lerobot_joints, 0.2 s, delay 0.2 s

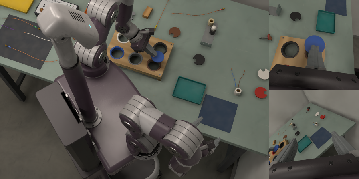R joints 69 -10 69 123 -87 -62 -164, 301 -265 284, 83 28 -47, 16 -95 -28, 94. L joints 29 44 27 123 -66 -44 159, 353 190 143, 38 -52 -77, -79 -61 1, 0. Torso joints 881. Base. Camera -141 -475 1675, 20 33 -92, 85 -53 -1
{"right_j1.pos": 69.0, "right_j2.pos": -10.0, "right_j3.pos": 69.0, "right_j4.pos": 123.4, "right_j5.pos": -86.6, "right_j6.pos": -61.9, "right_j7.pos": -164.3, "right_grip.pos": 100, "left_j1.pos": 29.4, "left_j2.pos": 44.4, "left_j3.pos": 27.3, "left_j4.pos": 123.4, "left_j5.pos": -66.3, "left_j6.pos": -44.1, "left_j7.pos": 159.0, "left_grip.pos": 0, "t1.pos": 881.2, "forward.pos": 0.0, "left.pos": 0.0, "turn_left.pos": 0.0}

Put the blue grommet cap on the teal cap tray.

{"right_j1.pos": 69.6, "right_j2.pos": -10.5, "right_j3.pos": 69.1, "right_j4.pos": 124.1, "right_j5.pos": -86.9, "right_j6.pos": -62.0, "right_j7.pos": -164.8, "right_grip.pos": 100, "left_j1.pos": 30.1, "left_j2.pos": 44.4, "left_j3.pos": 27.4, "left_j4.pos": 123.5, "left_j5.pos": -66.8, "left_j6.pos": -44.2, "left_j7.pos": 158.6, "left_grip.pos": 0, "t1.pos": 881.3, "forward.pos": 52.8, "left.pos": -64.4, "turn_left.pos": -0.1}
